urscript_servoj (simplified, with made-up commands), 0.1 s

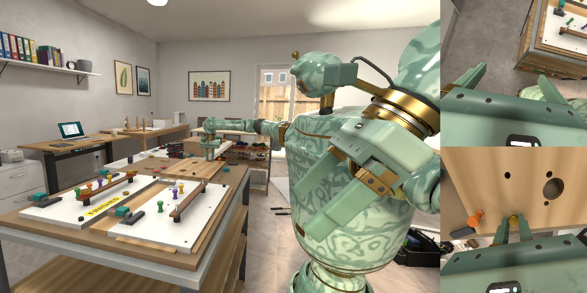R joints 98 90 -84 83 125 -110 -45, 411 -620 50, 0 0 -100, 96 -29 1, 20. L joints 149 100 -89 134 146 -115 55, 369 372 254, 54 -22 -81, -38 -92 -1, 110. Torso joints 227. Base. Camera 520 610 376, -13 -97 -20, -99 13 2
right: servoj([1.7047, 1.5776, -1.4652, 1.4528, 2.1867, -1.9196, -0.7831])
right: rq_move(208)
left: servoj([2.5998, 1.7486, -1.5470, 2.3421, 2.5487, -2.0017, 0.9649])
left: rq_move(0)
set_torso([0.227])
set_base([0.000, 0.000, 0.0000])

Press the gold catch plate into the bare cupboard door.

right: rq_move(255)
set_base([0.000, 0.000, -0.0004])
